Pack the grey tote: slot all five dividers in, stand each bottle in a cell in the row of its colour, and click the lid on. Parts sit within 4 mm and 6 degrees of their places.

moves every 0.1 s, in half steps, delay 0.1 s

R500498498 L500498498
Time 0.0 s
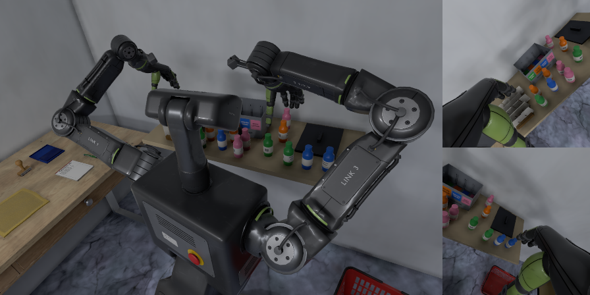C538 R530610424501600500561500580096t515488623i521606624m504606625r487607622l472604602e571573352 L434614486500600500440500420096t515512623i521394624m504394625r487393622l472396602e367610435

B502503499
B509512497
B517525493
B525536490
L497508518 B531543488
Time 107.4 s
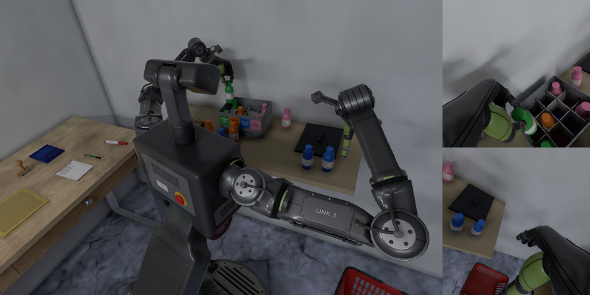C538 R582635413500600500566500575096t515488623i521606624m504606625r487607622l472604602e571624328 L491641556520597484437500423011t515472624i516438625m506455563r490458556l478458551e407638522

Lt503484495r500499500
hold
hold
L498508498501500504500
L496520497501500508500
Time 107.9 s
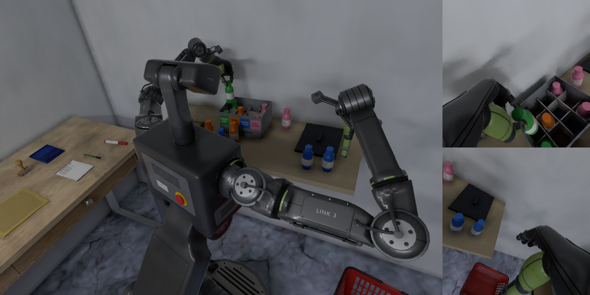C538 R582635413500600500566500575096t515488623i521606624m504606625r487607622l472604602e571624328 L491642556519597485437500422011t516472624i516438625m506455563r490457556l478458551e407638522

L498538498
L498552498
L496568499
L496578499
L498580500e474526488
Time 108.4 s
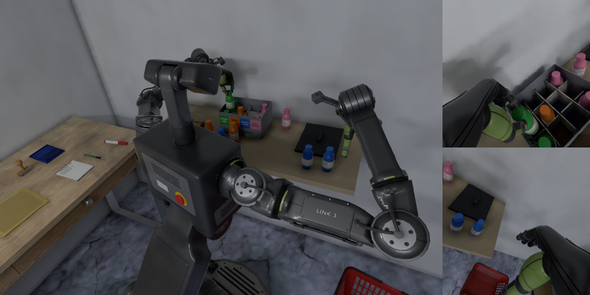C538 R582635413500600500566500575096t515488623i521606624m504606625r487607622l472604602e571624328 L491658556516598485437498422011t516472624i516438625m506455563r490457556l478458551e403644520

L500574498e476520488
L498554498
L498534498
L498514500
hold
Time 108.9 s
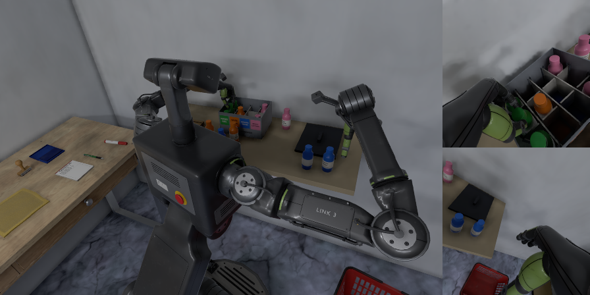C538 R582636413500600500566500575096t515488623i521606624m504606625r487607622l472604602e571624327 L491672556516598485437498422011t516472624i516438625m506455563r490457556l478458551e399648518

hold
hold
L498500500
L496504501
L496508501
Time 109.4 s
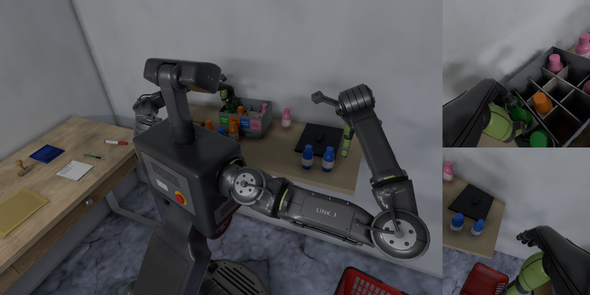C538 R582635413500600500566500575096t515488623i521606624m504606625r487607622l472604602e571624327 L490672556516598485437498422011t516472624i516438625m506455563r490457556l478458551e399648518

L498506500t502488497i501512497
Lt501496499i500504499
L498500498t500501500i500499500
Lt500503500i501497500
Lt500503500
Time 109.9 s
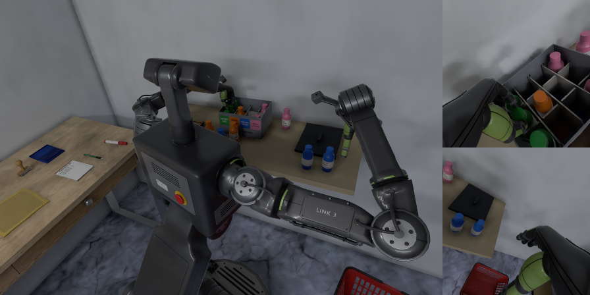C538 R582635413500600500566500575096t515488623i521606624m504606625r487607622l472604602e571624327 L490674556516598485437499422013t516474624i516436626m506455563r490457556l478458551e398648518

Li500498500
L500494500
L498472498
L505450497t500505500i500493500m500500502r500501501l500501501
L540446488t499507500i499492500m500501505r500500503l500500503
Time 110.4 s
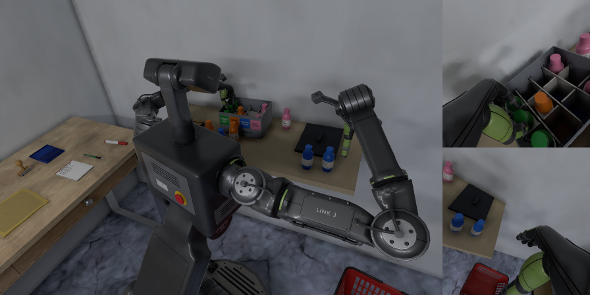C538 R582635413500600500566500575096t515488623i521606624m504606625r487607622l472604602e571624328 L491669556516598485437498422018t516477624i516432626m506455563r490457556l478458551e400647519

L579460476t499505500i499493500m500502507r500501504l500501504
L608478469500500498500m500501508r500503504l501503504
L621490465r500502505l501502505
L625496463500500498500m500500504r500501505
L623496463498500498500m500500502r500500504e608490497
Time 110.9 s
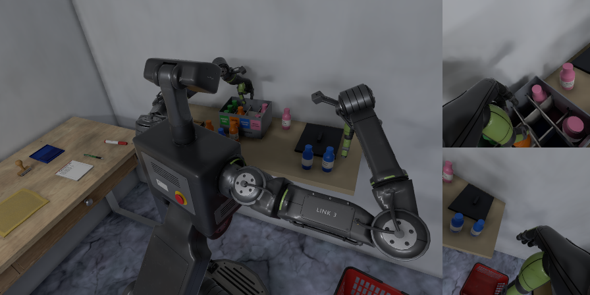C538 R582636413500600500566500575096t515488623i521606624m504606625r487607622l472604602e571624328 L516663549517597485437499422026t515482624i515425626m506456573r490460563l478461557e420647522

L621496465499500496500l500500502
L619496466
L619502466501500496500r500500501
L608508469
L572524479
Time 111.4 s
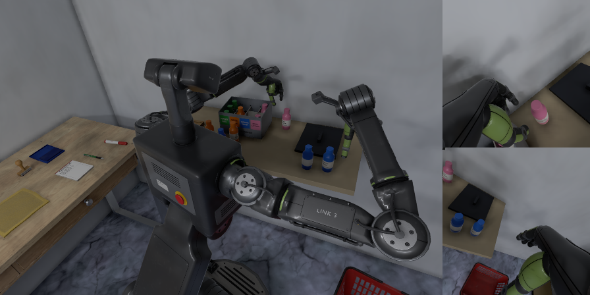C538 R582636413500600500566500575096t515488623i521606624m504606625r487607622l472604602e571624327 L552664540519597483437499423026t515482624i515425626m506457574r490460566l478461560e455643516

L532534491
L504526499
L496508501
hold
L498498500
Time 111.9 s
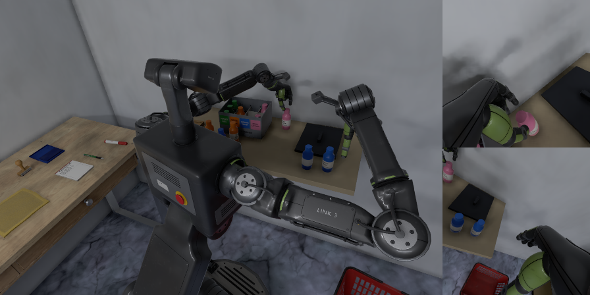C538 R582635413500600500566500575096t515488623i521606624m504606625r487607622l472604602e571624328 L556669538519597484437500423026t515482624i515425626m506457574r490460566l478461560e459645514

L500500500
L498508500
L496518499t500496501i500503500
L496522501t500496500i500506499r500500499l501500499
L498520502i500503500r500499500l501500500
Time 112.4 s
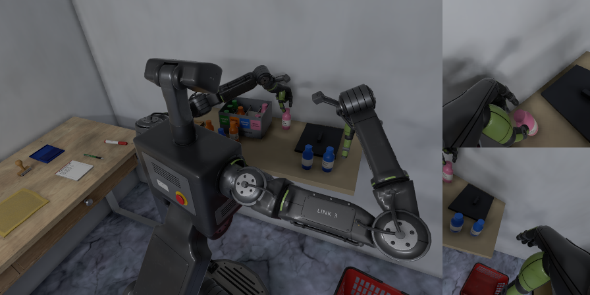C538 R582636413500600500566500575096t515488623i521606624m504606625r487607622l472604602e571624328 L556673538519597484437500423022t516479625i516428626m506457574r490460566l478461560e458647514

L498512502t500494499i500506499r500500499l501500499
Lt499500500i499499500r500500501l500500501
hold
Lt500497500i500503500
Lt500496500i500504500
Li500504500l500500499
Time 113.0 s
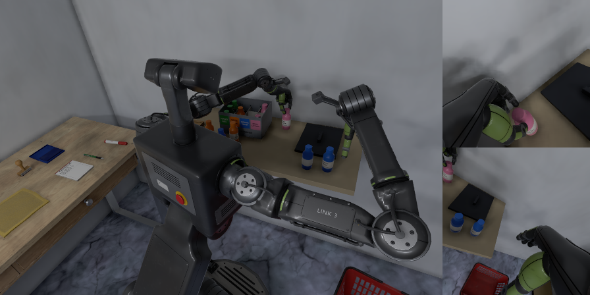C538 R582636413500600500566500575096t515488623i521606624m504606625r487607622l472604602e571624328 L557675539519597484437500423019t515477624i515430625m506457574r490460566l479461560e458648514

Lt500496500i500504500
Lt500496500i500504500
Lt500499500i500504500
Lt500497499i500503499r500500499
L496498499t500491497i501509497m500500498r500500497l501500498
Lt501483495i502514495m500500497
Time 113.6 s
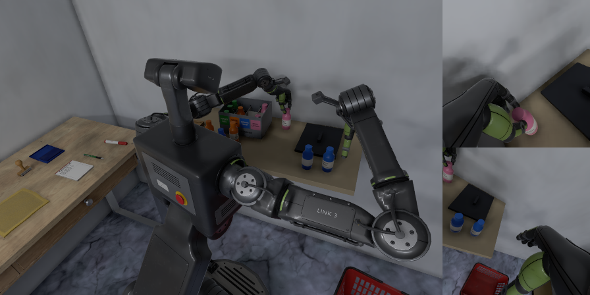C538 R582636413500600500566500575096t515488623i521606624m504606625r487607622l472604602e571624328 L557675539519597484437500423012t515473624i515435625m506457574r490460566l478461559e458648514

Li502515495m500500497r500500497l501499497
L498494500t502484495m500500497r500500497
L498476500m500500497r500500497l501500498
L498452500m500500497r500500497l500500498
L496422499m500500497r500500497l500500498e510454504
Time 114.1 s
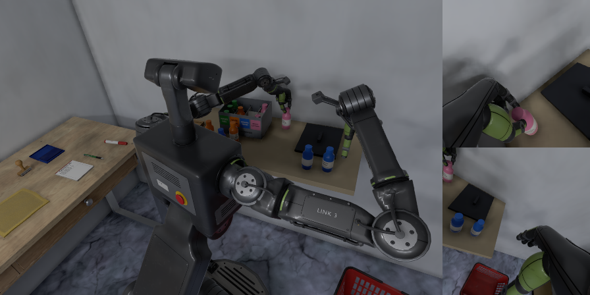C538 R582636413500600500566500575096t515488623i521606624m504606625r487607622l472604602e571624328 L557672539519597484437500423010t515471624i515436625m507456569r490460561l479460555e459646514

L492400499
L478390500t501485496m500500497r500499497l500499498
L460396500
L429416503m500500497l500499498
L404440505
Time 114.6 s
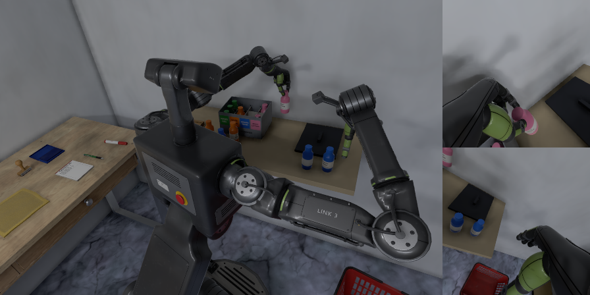C538 R582636412500600500566500575096t515488623i521606624m504606625r487607622l472604602e571624327 L553649538519597484437500423010t515471624i515436625m507456565r490459558l479459553e459635516

L394460505m500499498r500499499l500499499
L400478504500500500500e421504524
L427498502
L457512501r499499499
L482512499
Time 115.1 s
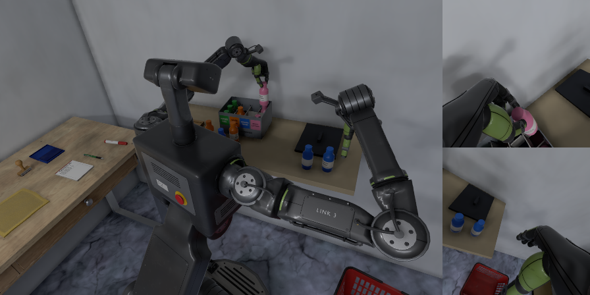C538 R582635413500600500566500575096t515488623i521606624m504606625r487607622l472604602e571624328 L529640540520597485437501422010t515471624i515436625m507455563r490458557l478458551e439635522

hold
hold
hold
L496508497
L497520495498500498500
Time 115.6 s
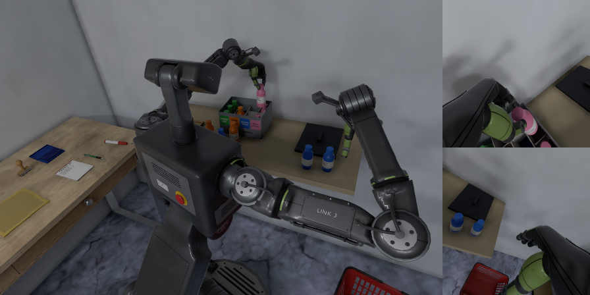C538 R582636413500600500566500575096t515488623i521606624m504606625r487607622l472604602e571624328 L527642540520597484437500422010t515471624i515436625m507455563r490458556l478458551e437637523

L496538497
L496554499
L496570499
L498578500
L498580500
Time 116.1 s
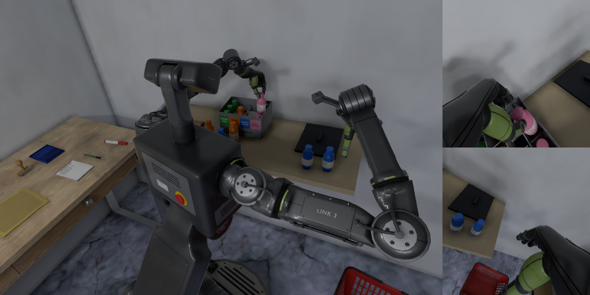C538 R582636413500600500566500575096t515488623i521606624m504606625r487607622l472604602e571624328 L527654539520597484437500422010t515471624i515436625m507455563r490458556l478458551e434644522

L498576500
L496556499
L496534499e490510498
L498514500
hold
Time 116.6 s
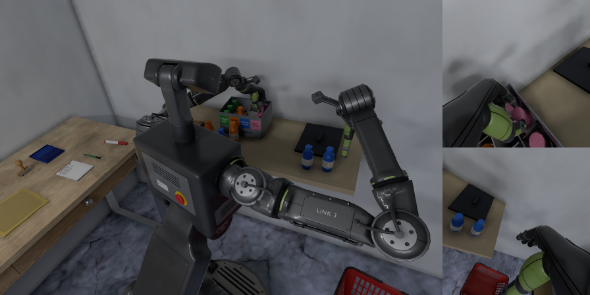C538 R582636413500600500566500575096t515488623i521606624m504606625r487607622l472604602e571624328 L527672539520597484437500422010t515471624i515436625m507455563r490458556l478458551e429652521

hold
hold
L496502499
L496506499
L496508499
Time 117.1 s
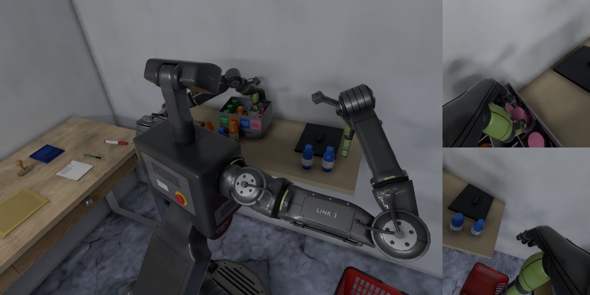C538 R582636413500600500566500575096t515488623i521606624m504606625r487607622l472604602e571624328 L527672539520597484437500422010t515471624i515436625m507455563r490458556l478458551e429652521

L496506499t501488497i502511497
Lt500496499i500504499
Lt500501500i500499500
L498500502t500503500i500498500
Lt500502500i500498500
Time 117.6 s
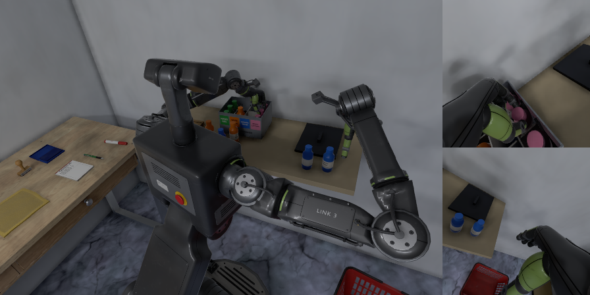C538 R582636412500600500566500575096t515488623i521606624m504606625r487607622l472604602e571624328 L527674539520597484437500422013t515472624i515435625m507455563r490458556l478458551e429653521

hold
L498494498
L498472498
L491450494502504500500t500506500i500495500m500500501r500500501l500500501
L461448478507516505500t500507500i500493500m500501505r500500503l501502503
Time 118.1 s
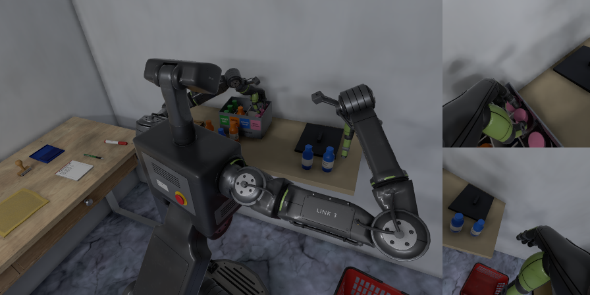C538 R582636413500600500566500575096t515488623i521606624m504606625r487607622l472604602e571624328 L526669539520597484436501423016t515475624i515432625m507455563r490458556l478458551e430651521

L428458456513530510500i500493500m500502507r500501503l501503504
L404474442516540513500m500501507r500502507l500501504
L391490436520548513500t500502500m500500506r500501505l500500503
L389502434520548515500l500500503
L401510437516544515500m500500503r500500502
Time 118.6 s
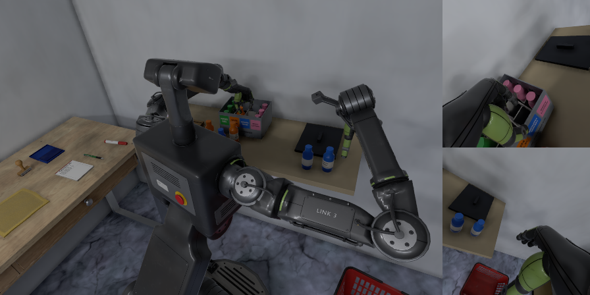C538 R582635413500600500566500575096t515488623i521606624m504606625r487607622l472604602e571624327 L505663526507600494415503447025t515481624i515425625m507457572r490460563l478460556e414648522

L434526457511530510500r500500502
L465536478505516505500l501500501e458498487
L487526492l501500501
L496510497500502502500r500500501
Ll500500501
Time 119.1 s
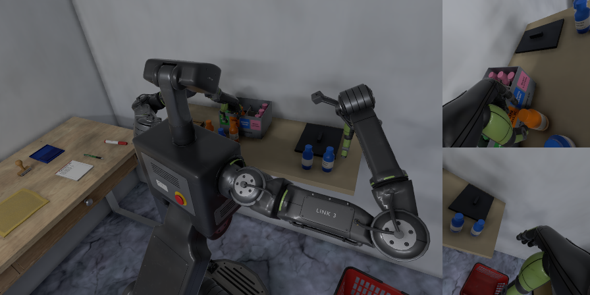C538 R582635413500600500566500575096t515488623i521606624m504606625r487607622l472604602e571624328 L493669519500600501407501464026t515482624i515425625m507457574r490459565l479461559e398646518

hold
hold
L498508500
L500518500t500496500i500504500
L500522498
L500520498
